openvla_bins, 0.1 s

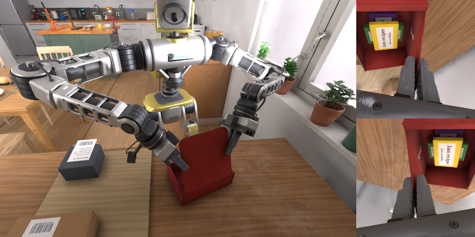R 16 143 489, 61 68 41, -37 -21 90, 6. L 166 107 543, -38 92 6, 37 21 -91, 5. Base. Camera 564, 1 -81 -59

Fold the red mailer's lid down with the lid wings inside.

127 127 133 116 130 123 14 126 127 134 115 131 123 14 128 128 128
